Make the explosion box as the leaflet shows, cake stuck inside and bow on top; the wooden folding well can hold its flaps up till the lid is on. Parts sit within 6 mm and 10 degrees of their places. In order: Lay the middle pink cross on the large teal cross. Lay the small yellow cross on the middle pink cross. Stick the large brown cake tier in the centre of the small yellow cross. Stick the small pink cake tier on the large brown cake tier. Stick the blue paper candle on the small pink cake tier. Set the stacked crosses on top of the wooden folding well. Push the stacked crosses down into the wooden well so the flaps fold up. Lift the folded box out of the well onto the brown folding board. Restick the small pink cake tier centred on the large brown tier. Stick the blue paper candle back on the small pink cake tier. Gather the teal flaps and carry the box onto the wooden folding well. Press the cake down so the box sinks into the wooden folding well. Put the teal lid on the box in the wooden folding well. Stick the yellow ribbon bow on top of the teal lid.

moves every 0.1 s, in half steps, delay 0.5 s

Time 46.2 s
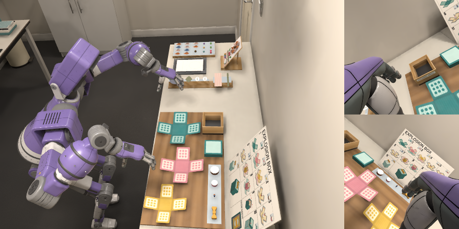C545 R438747432500600500600500506096t515488623i521606624m504606625r487607622e358736396 L467752548500600500400500494096t515512623i521394624m504394625r487393622e410733609

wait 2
Li501500500r500511501
Li502500500m501500500r500542494
Lm502500500r502564467
Li502500500r503552447
hold
Lr501504475
Lr500500492
Lr500500496
hold
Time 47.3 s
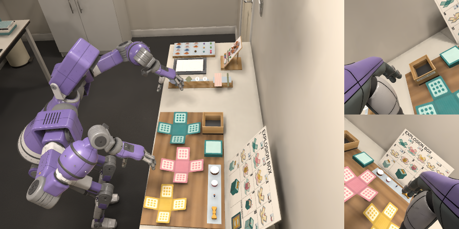C545 R438747432500600500600500506096t515488623i521606624m504606625r487607622e358736396 L467752548500600500400500494096t515512623i523394624m505394625r488448604e410733609

Ri501500500r500489501
Ri502500500m501500500r500458494
Rm502500500r502436467
Rm502500500r503448447
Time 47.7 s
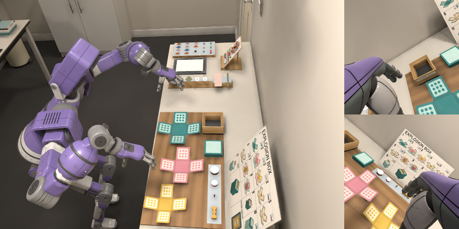C545 R438747432500600500600500506096t515488623i521606624m504606625r487607622e358736396 L467752548500600500400500494096t515512623i524395624m506394625r490460567e410733609

Ri501500500r502476456
Rr501496478
Rr500499493
Rr500500495
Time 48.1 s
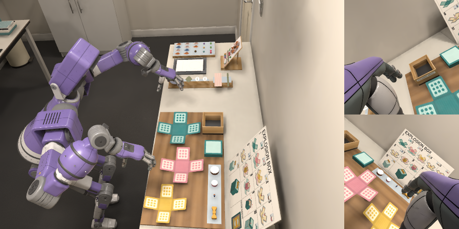C545 R438747432500600500600500506096t515488623i523605624m505606625r488565615e358736396 L467752548500600500400500494096t515512623i524395624m506394625r490460566e410733609

hold
R501502495502502499500
R503504489504504500500
R507508484504506500500
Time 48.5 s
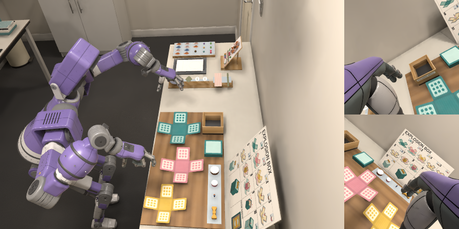C545 R438747432500600500600500506096t515488623i524605624m506606625r490540570e358736396 L467752548500600500400500494096t515512623i524395624m506394625r490460566e410733609

R511512479506506499500
R513516476509508499500
R516520476511508498500
R523524479511508498500
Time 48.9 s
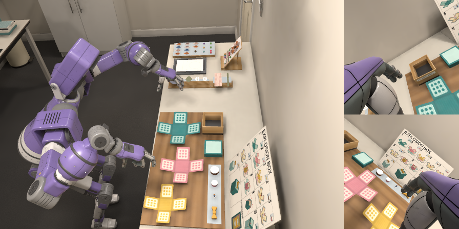C545 R439748431500600502600499504096t515488623i524605624m506606625r490540567e358737396 L467752548500600500400500494096t515512623i524395624m506394625r490460566e410733609

R528528485512506500500
R534528494512504500500
R540528504509502499500
R544526515507500500500
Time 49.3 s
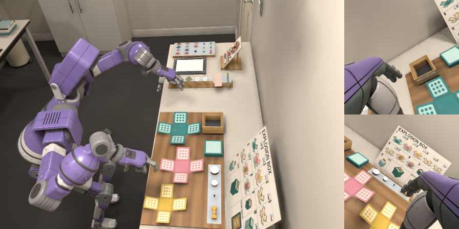C545 R442751426502600508600499499096t515488623i524605624m506606625r490540567e358742396 L467752548500600500400500495096t515512623i524395624m506394625r490460566e410733609

R551522527506498499500
R555514537503496498500
R556508546500492500500
R554500551497490499500
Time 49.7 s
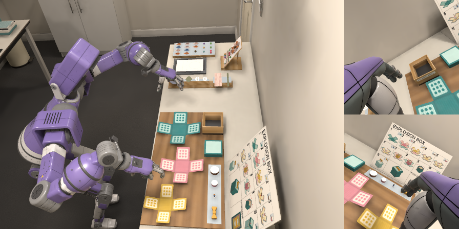C545 R449757425502599516600499495096t515488623i524605624m506606625r490540567e359740396 L467752548500600500400500494096t515512623i524395624m506394625r490460566e410733609

R551492553495490499500
R545486552493492497500
R542482550491492496500
R534482545490494495500
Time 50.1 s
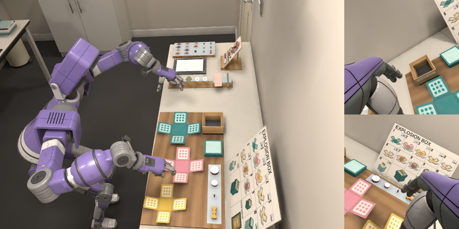C545 R460760432501598518600500499096t515488623i524605624m506606625r490540567e365722399 L467752548500600500400500494096t515512623i524395624m506394625r490460566e410733608

R527482537491494496500
R520484530492496498500
R514486520493498497500
R509492511496498498500
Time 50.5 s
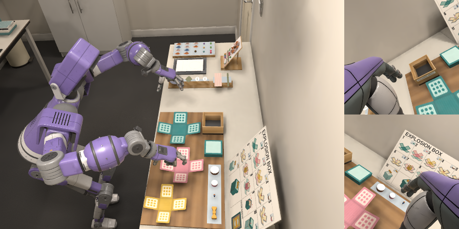C545 R470758443500599513600499505096t515488623i524605624m506606625r490540567e375710408 L467752548500600500400500494096t515512623i524395624m506394625r490460566e410733609

hold
hold
hold
R500510500500502500500t500505501i500492501m500495500 L502508492t500495501i500508501m500505500
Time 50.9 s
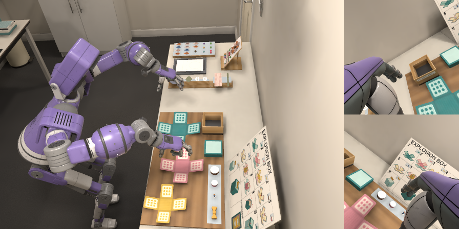C545 R475755449502600507600497508096t515488623i524605624m506606625r490540567e381704413 L468752548500600500400500494096t515512623i524395624m506394625r490460566e410733609

R500524500 L504518479500502500500
R500548500500506500500t500504501i500493501m500495500 L510534459498504501500t500496501i500507501m500505500
R500568500500508500500t500506500m500495500 L514548442497504499500t500494500m500505500
R501586502499510503500i500499500m500495500 L516562430497506499500i500501500m500505500
R501594502499512503500t500506501i500498500m500498500r500500499 L517566424497506499500t500490502i500504501r500500499
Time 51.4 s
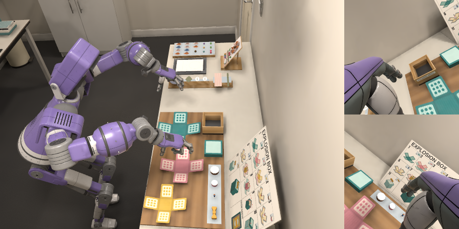C545 R475755449503600506600497509096t515489623i524604625m506605625r490540567e381704414 L468753547500600500400500494096t515511623i524396625m506395625r490460566e410733608

R501602502499512503500t500514502i500493501m500493501r500500497 L518570421497506499500t500499500i500501500r500499500
R500600500501512502500t500499500i500501500m500499500r501500500 L518568421497506499500e520526444
R500590500500512500500i500502500r500500501 L518566421497506499500i500498499
R501576502500510500500 L518566421497506499500
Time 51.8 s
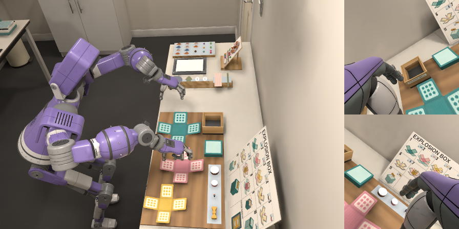C545 R475768450502600506600498503086t515497624i524597626m506598625r490540567e383705414 L470762536500600499400500498086t515504624i524403626m506402625r490460566e414738601

R501552502 L517568424497506499500r500501500
R500532500500504500500t500499500 L517566424497506499500
R499516498 L517562427497506499500
L513554436499506498500e501522443
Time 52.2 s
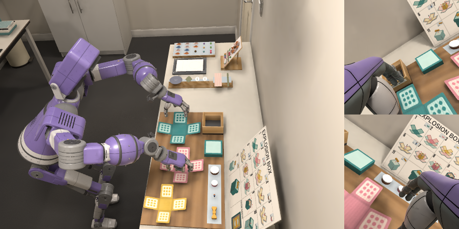C545 R475789450501600505600499494080t515500625i524595626m506595626r490540566e390709417 L474777519499600497400500502083t515502624i524404626m506403625r490459566e419744589

L510540454499504498500e500512461
L507524473
L504510488
hold
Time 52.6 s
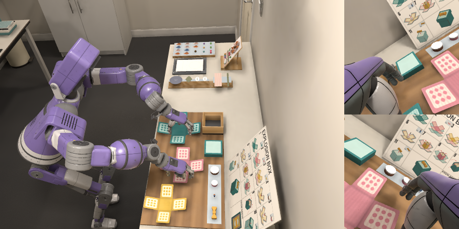C545 R475798450501600505600499491084t515497624i524596626m506596625r490540566e394712417 L478791502499600496400499507084t515502624i524404625m506403625r490460566e420751574

L500500500
hold
R500502500 L500502500
R500512500 L500512500
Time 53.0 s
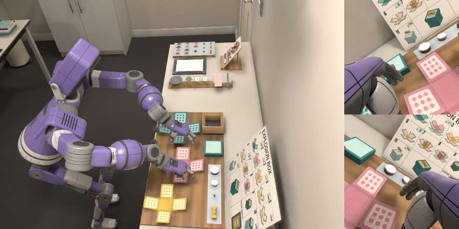C545 R475798450501600505600499491084t515497624i524596626m506596625r490540566e393712417 L479797495499600495400500509084t515502624i524404625m506403625r490460566e420753567

R500526500 L500526500498502501500
R500546500 L500546500
R501556502501500502500 L501558502
R501550502 L500550500499500498500
R500534500 L500534500
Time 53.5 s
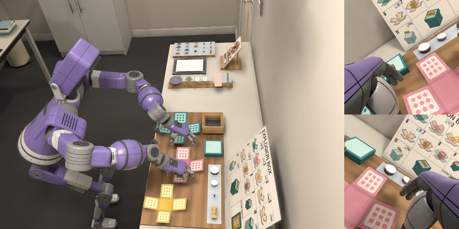C545 R475798450501600505600499491084t515497624i524596626m506596625r490540566e394713417 L479798495500600495400500509084t515502624i524404625m506403625r490460566e420754567

R499518498 L500518500
hold
hold
R500498500t500502500i500499500m500497501 L500498500t500497500i500504500m501503500
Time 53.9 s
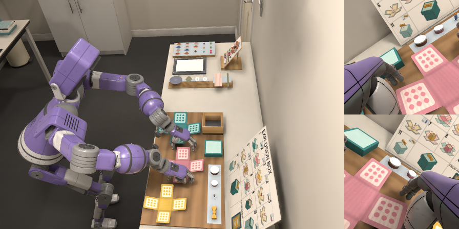C545 R475809450500600506600501491084t515497624i524596626m506596625r490540566e397718418 L479809495499600494400500510084t515502624i524403625m506403625r490460566e419760568

R500492500t500508500i500494500m500491501 L500490500t500491500i500509500m501509500
R500492500t500511500i500490499m500489500 L500490500t500497500i500501500m500501500
Rt500509500i500490500m500495500 Lt500495500i500502500m500503500r500499498
Rt500504500i500497500m500496500 Li500503500m500503500r500499500
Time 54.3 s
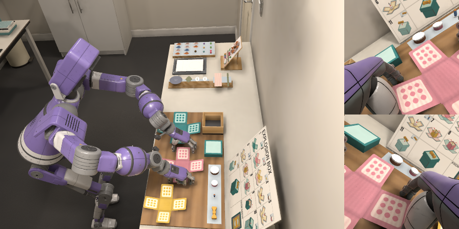C545 R475810450501600505600499491084t515497624i524596626m506596625r490540566e398720417 L480810495500600494400501510084t515502624i524404625m506403625r490460566e419761568

Rt500501500i500499500m500499500 Lt500495500m500505500
Rt500503500i500498500m500497500r500500498 Lt500496500i500505500m500505500r500500501
R500498500r500500497 L500498500t500498500i500501500m500501500
R500486500t500503500m500497500 L500488500t500496500i500503500m500502500r500500498
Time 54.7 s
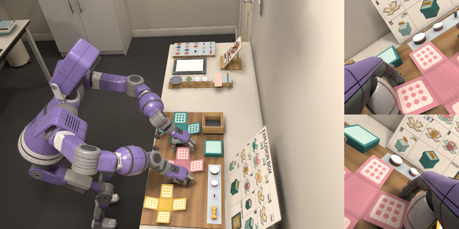C545 R475809450500600506600500491065t515506625i524587625m506587625r490540566e397718418 L479809495500600494400500510075t515497624i524408625m506407625r490460566e419760568

R499476503t500503500i500497500r500500497 L499476503t500496500r500500497
R499470517 L499468517t500496500i500503500m500502500e504478519
R497468537t500504500i500496500r500501498 L498468539t500496500i500504500m500502500r500500497
R498474567m500498499 L498474567m500502500
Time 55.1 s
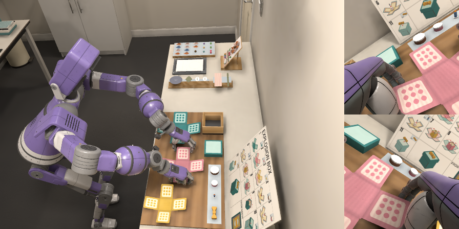C545 R475809450500600506600500491063t515508625i524586626m506585626r490540565e397718418 L479809495500600494400500510065t515493624i524413625m506413625r490459566e419760568

R497482588r500501499e527488533 L496484586t500496500
R494486602e535504535 L495486601
R495486604t500503500i500497500m501500500e535514530 L495486604
R495486604t500502500i500498500e538528528 L496486603
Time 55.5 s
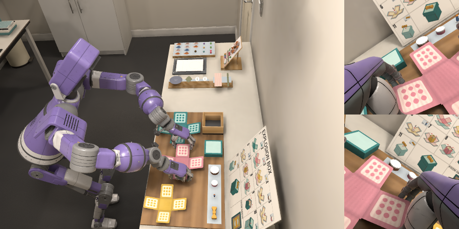C545 R475803454500600506600500491061t515508625i524586626m506583626r490541562e397714419 L479803499500600494400501510063t515491624i524413625m506414625r490459563e420757572

R494486606r500499501e541534534 L496488605t500497500
R495494604t500501500m500501500r500499502e543542537 L495496604
R495504604500498500500e547548547 L495504604t500498500i499503500r500500501
R495514596m499500500e544550550 L495512596
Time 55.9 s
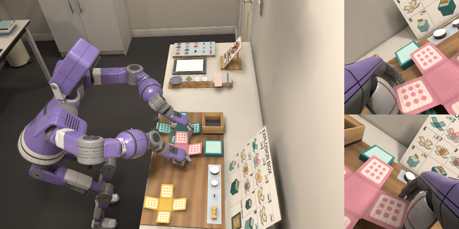C545 R474799474500600505600500491060t515508624i524586626m506582625r490542561e404714426 L478799519500600494400501510062t515491624i524414625m506415625r490459561e417756591

R496520586t500503500e539572542 L496518586e478502537
R496516563t500504500i500497500m500498500e526590524 L498516559t501498500r500500501e473500537
R498512536t500505500r500500499e513594506 L498512536
Rt500504500e504562502 L499506517
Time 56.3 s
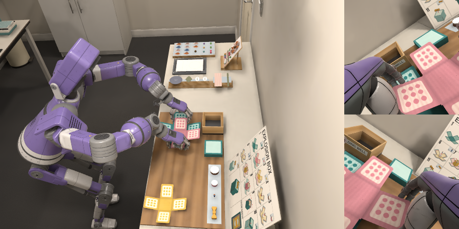C545 R473798496500600505600500491061t515508624i524586626m507583625r490541562e413723434 L477798541500600494400501510062t515491624i524414625m506415625r490459561e409755609

Rt500503500
R500498500t500502500m500501500
Rt500501500i499498500 Lt500497500i500502500
R500500500r500500501
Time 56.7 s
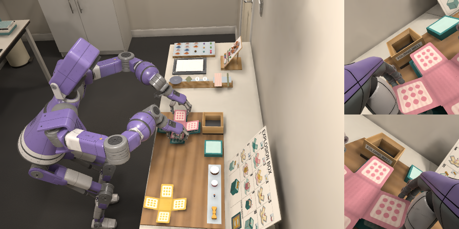C545 R472801510500600505600501491060t515508624i524586626m506582625r490541563e419740441 L477801555500600494400500510062t515492624i523414625m506415625r490459563e403756618

R500508500t500501500 L500506500
R500516500i500498500r500500502 L500516500
R500526500e500522500 L500526500
R500532500e499528498 L499532498m500499500
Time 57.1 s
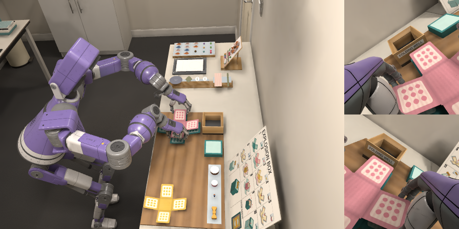C545 R472801511500600505600500491061t515508624i524586626m507582625r490541562e419743440 L477802556500600494400500510062t516492624i523414625m506416625r490459563e402756618

R500528500e498526497 L499528498t500498500r500500501
R500518500e498522501 L500518500
Lt500497500
L500504500500498500500t500496500i500503500m500501500
